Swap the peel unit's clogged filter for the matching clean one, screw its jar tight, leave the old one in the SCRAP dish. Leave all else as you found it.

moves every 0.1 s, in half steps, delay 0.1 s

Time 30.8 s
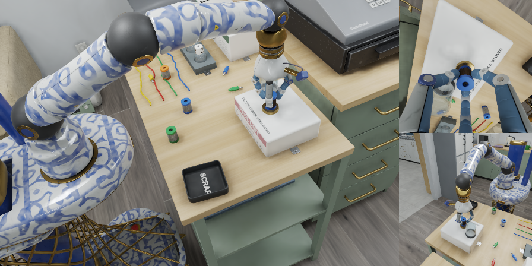C548 R524663426500600500405500470027t500478646i518511646m482511646e456581386

R500464500t500515493
R499446498t500514494
R496436498
R486444488500504500500
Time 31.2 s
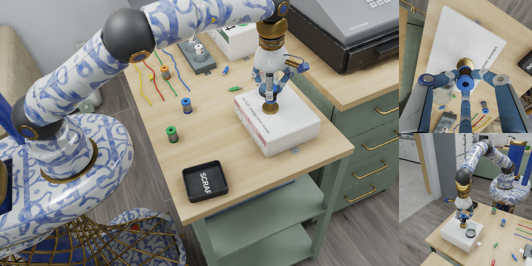C548 R524655426500600500405500470026t500479646i518510646m482511646e454578386

R472468473500508500500
R455492457501512502500
R439504443501516502500e451454449
R431504435500518500500
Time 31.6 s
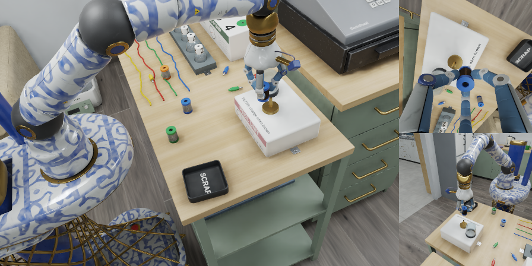C548 R516649419500600500403500477026t500479646i518510646m482511646e448570381

R427502433500520500500
R427502433501520502500
R427502433500520503500
R425504431500520503500
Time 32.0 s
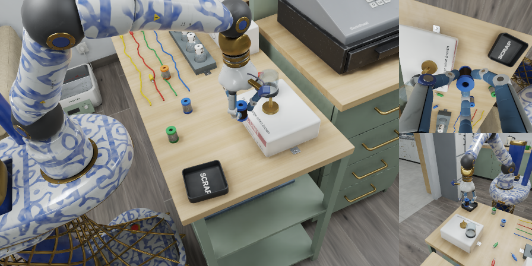C548 R500650404501600500400501492026t500479646i518510646m482511646e433558372

R427504433500520503500
R429506433500518503500
R429514433501518502500
R437530443500518500500i481491490m517488490
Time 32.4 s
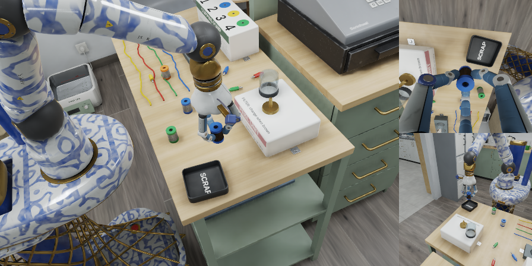C548 R484651388500600500400500507026t500479646i518510646m482511646e417550370

R445548451498514501500
R463564465498510501500
R479576478
R490566490500502500500
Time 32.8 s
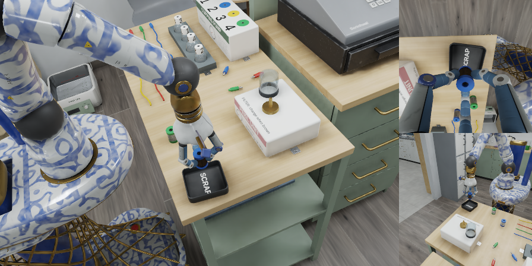C548 R474664378500600500401500517026t500479646i518511646m482510646e412548368

R496546498
R498524501
R500508500
hold
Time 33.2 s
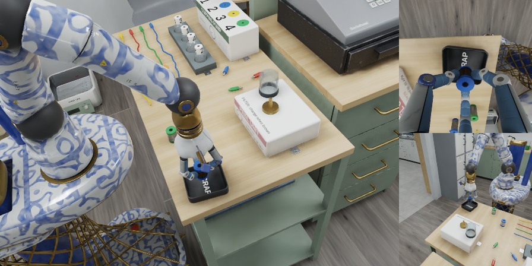C548 R473673378500600500402500518026t500479646i518511646m482510646e418551365

hold
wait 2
R500514500t500513494i484491491m516490491
R500530500t500511496i486492493m513492493
R500542500t500509496i488493494m511493494
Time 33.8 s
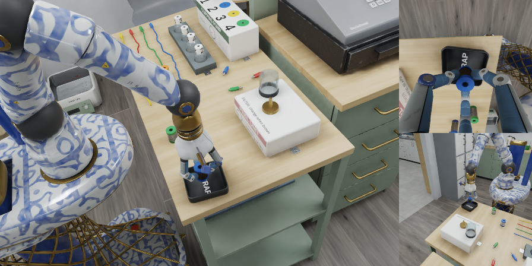C548 R473675378500600500402500518026t500479646i518510646m482510646e419552364

R498544501t500508497i490494495m510494495
R498536501t500507497i491495496m509494496
R500522500i492496496m508495496
R500510500t500506498
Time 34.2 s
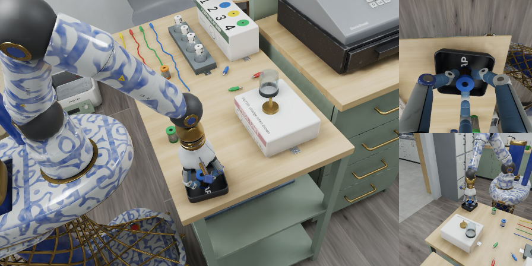C548 R473683378500600500402500518026t500478646i518510646m482510646e425556363

Ri492496497m507495497
Ri493496497
hold
Rt500504498i495497498m505497498
R502504499500502503500t500501500i498499500m502499500
R502504499500504503500t500499500i500501500m499500500
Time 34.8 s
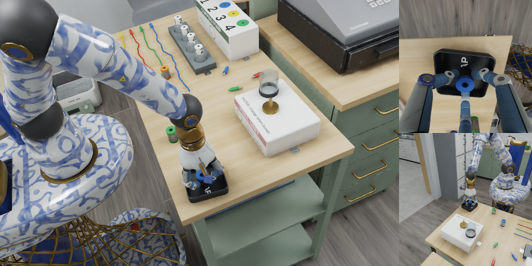C548 R473684378500600500402500518027t500478646i518510645m481510645e425556363

R500504500500506500500t500499500i501501500m499500500
R500496500t500498500i502501500m499501500
R500478500500502500500t500498500i502501500m498501500
R501458502t500494500i505503500m495503500
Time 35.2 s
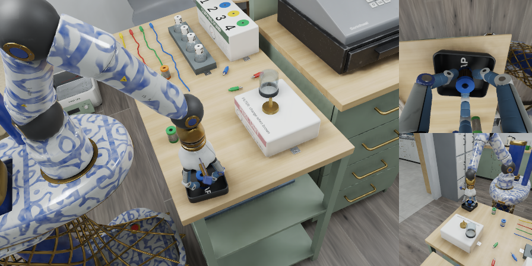C548 R473683378500600500402500521031t500476646i520512646m480511646e426556363

R500434503t500489500i510506500m490506500
R497422510t500487501i512507501m489507501
R493432528m491506501
R492452549t500495500
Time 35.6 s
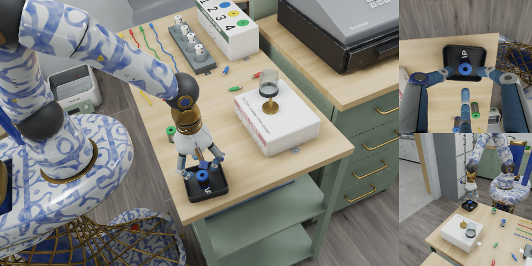C548 R473669379500600500402500521054t500464647i530517646m470517646e416550366

R490474573i503501500
R485490594
R483498603
R481500604
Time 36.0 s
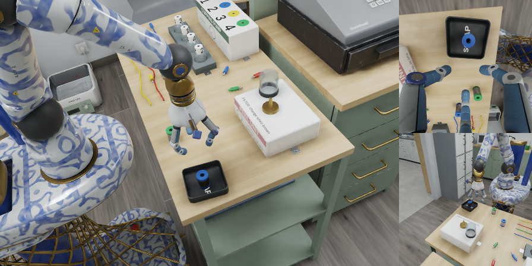C548 R469664397500600499402500521061t500461646i534519646m467519647e413547374

R483500603
R483500603
R483500603
R482500606
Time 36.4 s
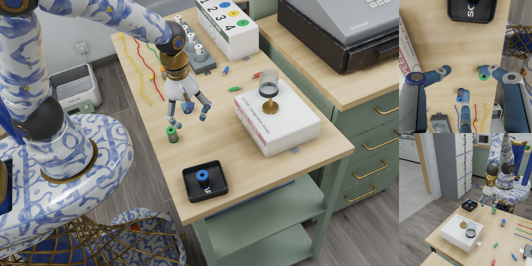C548 R465664420500600499402500521062t500461646i534519646m467519647e416547382

R483500603502500499500
R483502603
R483508593
R486516578
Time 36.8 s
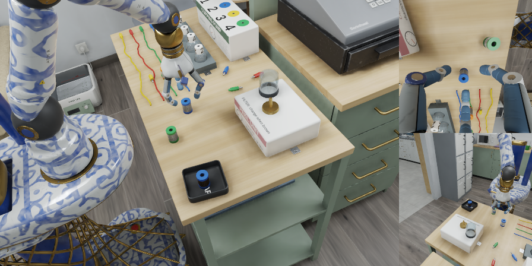C548 R461664443500600499402500521062t500461646i534519646m467519647e423550391

R492524549
R497528522
R500516507
R498506501
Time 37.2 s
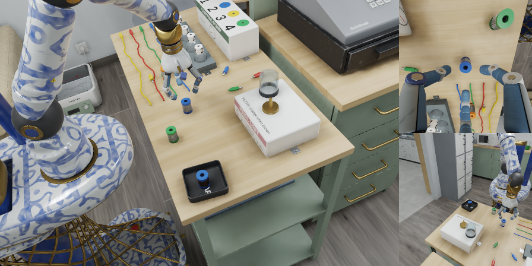C548 R459669453500600500402500521062t500461646i534519646m467519647e429554398

R499500498
hold
hold
hold
R500516497t500505500i496498500m505497500
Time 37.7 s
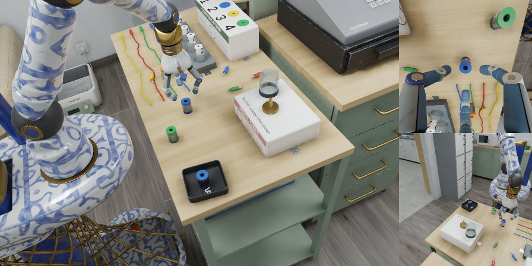C548 R459670453500600500402500521062t500461646i534519646m467519647e429554398

R501534494
R501544494i496498500
R499550496t500505500i496498500m505497500
R499544498i496498500m505497500
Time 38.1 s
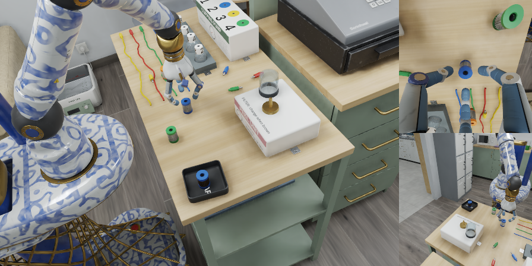C548 R459676452500600500402500521053t500466646i530517646m471517647e433557399

R500534500t500504500i496498500m505497500
R500520500t500505500i496498500m505497500
R500506500i496498500m505497500
Rt500504500i496498500m505497500
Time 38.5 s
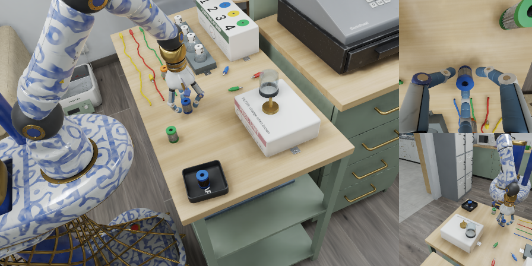C548 R459684452500600500402500521042t500471646i526515646m476514647e437560402

Rt500504500i496498500m505497500
Rt500504500i496498500m505497500
Rt500504500i496498500m505497499
Rt500505500i496497500m505497499
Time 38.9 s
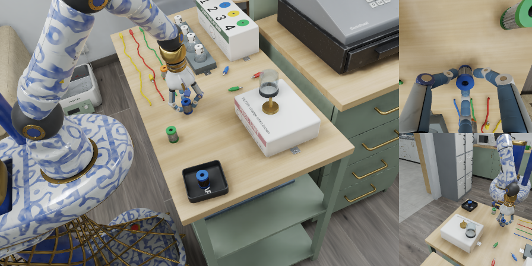C548 R459684452500600500402500521031t500476646i522513646m482511647e437560402

Rt500499500i499499500m501499499
Rt500506498i493496497m508495496
Rt500512494i485491492m516490491
R500496500i486492493m515491492
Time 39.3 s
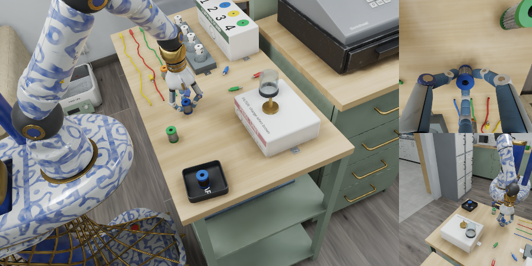C548 R459684452500600500402500521027t500477647i520511646m484510647e437560402

R500478500
R500458500t500511496
R500430500
R502408499t500511495i486492493m515491492
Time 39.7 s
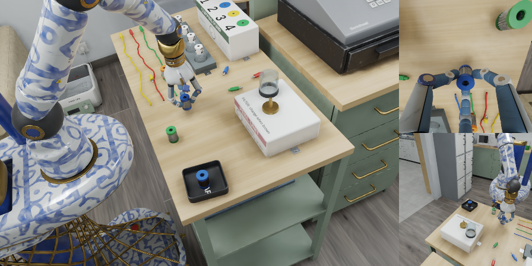C548 R459677452500600500402500521026t500478646i519511646m484509646e434558400

R509398496500498500500t500513494i484491491m517489490
R521402492498494501500t500515493i482490490m519488489
R542418483500490503500i481489490m520488488
R564436475501486502500t500515493i482489490
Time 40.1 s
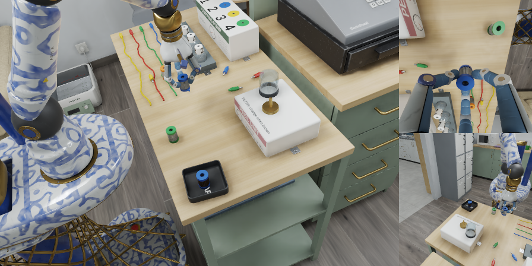C548 R463656450501600500402501518025t500478646i519511646m484509646e423550394

R582462466500482500500e531516472
R594480462498478501500
R600494460498478501500
R599500458500478500500
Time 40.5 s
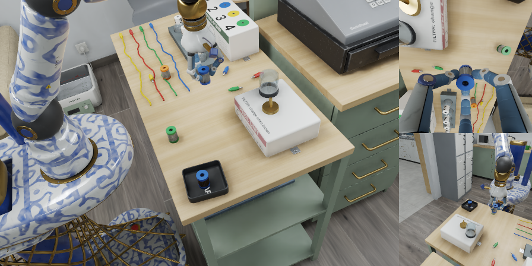C548 R481648443499600500400499503025t500478646i519511646m484509646e429553388

R597502459499478498500
R600502460499478498500
R598502461500478497500
R595500461500478497500
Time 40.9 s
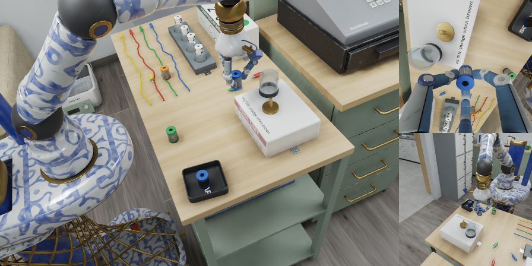C548 R503648434499600500401499486025t500478646i519511646m484509646e441563385

R589502463499478498500
R578508471499482498500
R553518480499488498500
R526522491500494497500
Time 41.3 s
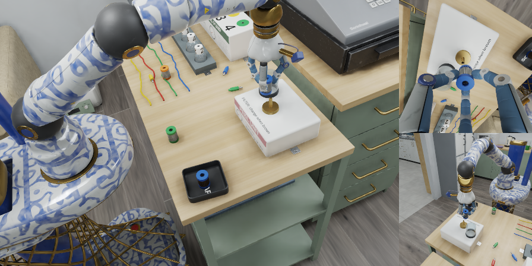C548 R522649427499600500404499472025t500478646i519511646m484509646e452575385

R509514498500498497500t500513494i485491492m517490490
Rt500511496i488493495m514491493
hold
hold
R497508502t500511495i487492494
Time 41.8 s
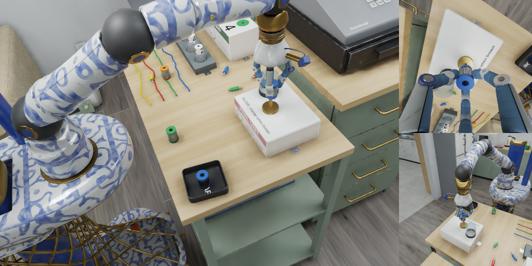C548 R524652426500600500404500470026t500478646i519511646m484509646e454578385

R496518505
R498522504
R498524501
R500530500
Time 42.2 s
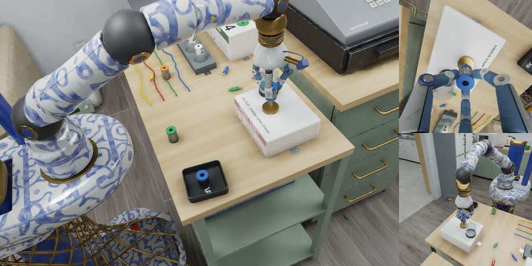C548 R524655427500600500404500470026t500478646i519511646m484509647e455579385

R500536500
R500536500t500512495i485491493m516490491
R500528500t500514494i483490492m518489490
R500516500t500516493i481489490m520488488
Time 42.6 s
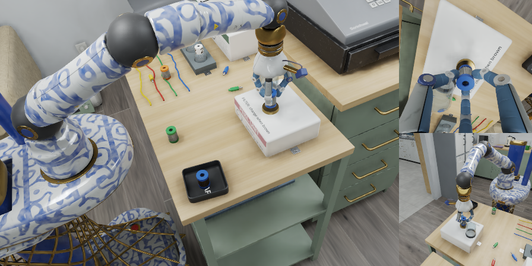C548 R523662427500600500404500471025t500478646i519511646m484509646e456581385

hold
hold
Rt500508497i490494496m510494495
R500506500500504500500t500499500i499500500m500500501
Ri501500500m499500500
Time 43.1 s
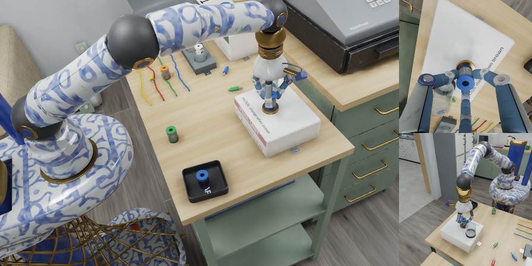C548 R524663427500600500404500471025t500478646i519511646m485509646e456581385

R498500501501504502500t500498500i501501500m499500500
R498482501t500498500i502501500m499501499
R500460500500502500500t500498500i502501500m498501500
R500442500t500492500i508504500m490506500
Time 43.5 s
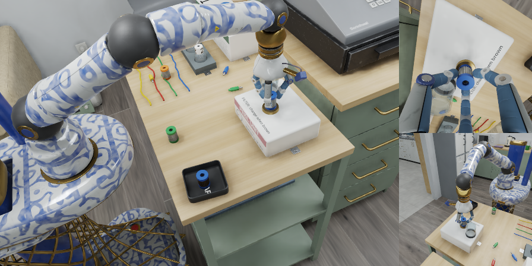C548 R523662427500600501404500473030t500475646i521512646m483510647e456581385

R501436504500504500500t500487500i512507500m485508500
R501448522500514500500t500483500i515509500m482510500
R503464538500528500500t500482500i515509500m483510500
R505482554498542501500t500489500i510506500
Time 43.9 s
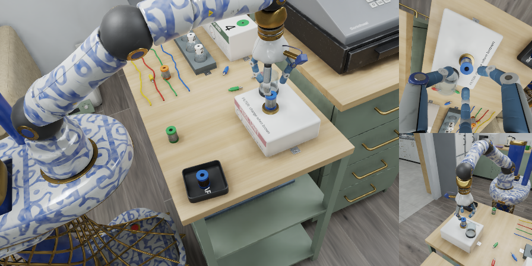C548 R524649429500600501402500479057t500463646i532518647m470518647e454577387

R505496564498552501500
R505500559500546500500
R502500546502536499500
R501500524502520499500m499500500
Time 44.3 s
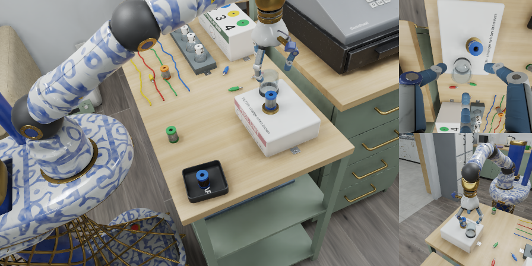C548 R524647441499600500401499513080t500452646i541524647m459524647e455581399

R499500508500506500500
R500500500
hold
R500504500t500503500i498499500m502499500
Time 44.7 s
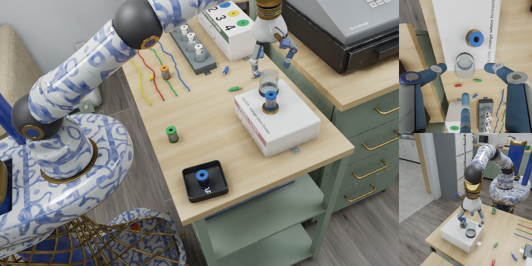C548 R525647445500600500402500522080t500452646i542524647m458524647e456582401

R502518499t500505500i496497500m504497500
R502536496
R502550496t500505500i496498500m504497500
R500556497t500505500i496498500m505498500
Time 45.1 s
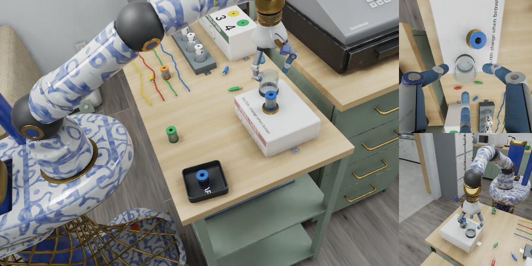C548 R525653444500600500402499522072t500456646i538522647m462522647e456583401

R500550500t500505500i496498500m505498500
R498540501t500505500i496498500m505498500
R498522501t500505500i496498500m504497500
Rt500505500i496498500m504497500
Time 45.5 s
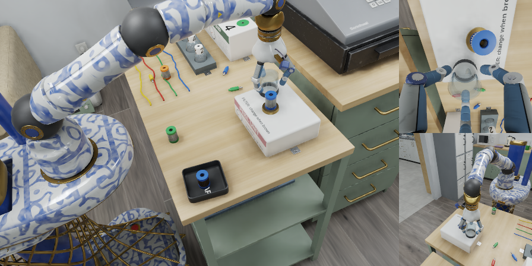C548 R525663444499600500402499522061t500462646i534520647m467520647e458586400

Rt500505500i496497500m505497500
Rt500505500i496497500m505497500
Rt500499500i496497500m500500499
Ri495498500
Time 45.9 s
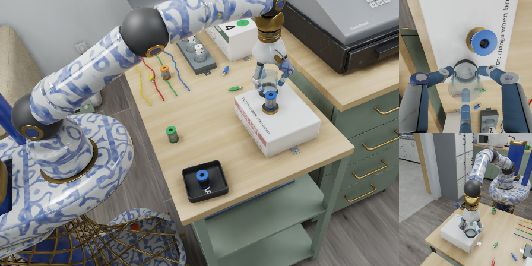C548 R525663444500600500402500522053t500467647i530517647m470518647e458586400

R500496500t500507498i493497498m508495497
R500480500t500518494i481490492m522487492
R500462500t500527490i471483485m532482485
R500438500t500527488i469482482m533480482
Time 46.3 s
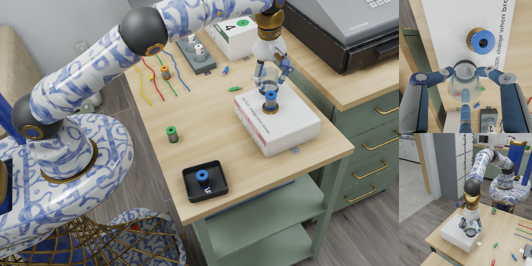C548 R525660444500600500402500522049t500468646i527516646m471517646e458585400

R499424498500498500500
R500432490500490500500t500526489m532480483
R500450477500478500500
R498472454498456501500e495486461
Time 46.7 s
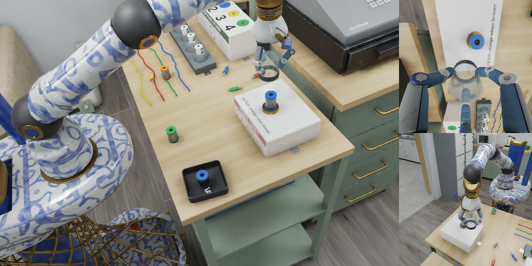C548 R525646443500600500401500516048t500468646i527516646m471517646e455581400

R495488436498436501500
R495500434500434500500
R495508444501444502500
R496516465500464503500
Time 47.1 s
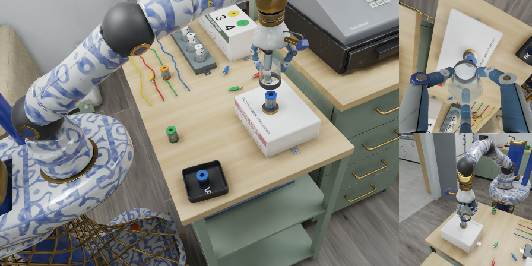C548 R524644428500600500406500467048t500468646i527516646m471517646e454577387

R500524483500484500500
R501516494500494500500
R499504498
hold
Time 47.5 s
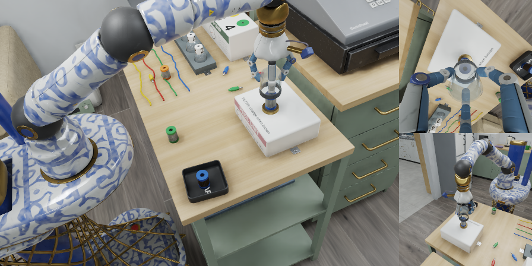C548 R524647426500600500409500459048t500468646i527516646m471517646e454578385

hold
R502514499500494500500
R502530499500486500500
R502544499500488500500e509518488
R500550500e510520487
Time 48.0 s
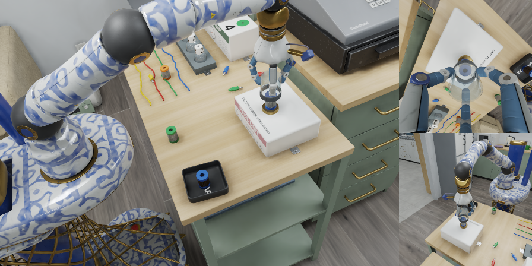C548 R524651426500600500411500455048t500468646i527516646m471517646e455579385

R500542500
R499530498
R500520500
R500516500
